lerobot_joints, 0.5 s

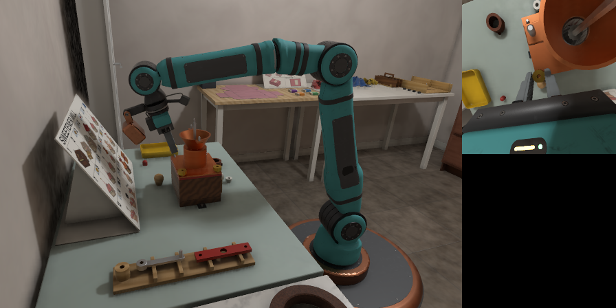R joints 20 9 91 -2 98 -8, 644 -225 132, -30 7 -95, 22 98 0, 23. Base. Camera 957 650 506, -47 -79 -39, -87 50 4
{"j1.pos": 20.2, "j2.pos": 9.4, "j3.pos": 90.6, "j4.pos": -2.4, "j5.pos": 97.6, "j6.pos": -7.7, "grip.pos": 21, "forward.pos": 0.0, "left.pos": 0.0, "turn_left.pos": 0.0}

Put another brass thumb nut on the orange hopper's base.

{"j1.pos": 20.1, "j2.pos": 9.3, "j3.pos": 90.7, "j4.pos": -2.4, "j5.pos": 97.6, "j6.pos": -7.7, "grip.pos": 12, "forward.pos": 0.0, "left.pos": 0.0, "turn_left.pos": 0.0}
